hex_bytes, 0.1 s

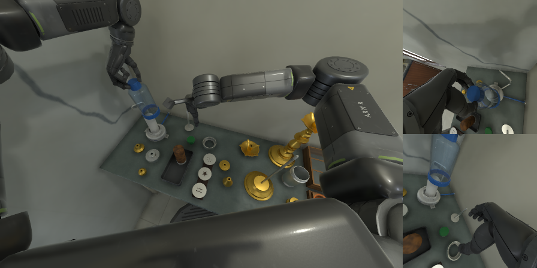R -35 418 385, 0 100 0, -33 0 94, 76, tips 15 1 124, 21 92 126, 4 92 126, -13 93 121, -28 93 108. L -262 304 456, 20 97 10, 88 -23 43, 34, tips 14 -21 124, 24 -72 126, 5 -69 125, -10 -43 56, -22 -42 50. Base. Head -8 55. Camera 649, 0 82 57, 100 0 0

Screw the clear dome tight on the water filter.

800800800800800800341800800800800800800800800800800800800800800800800800800800800800CBC800800800800800800800800800800800800800800800800800800800800
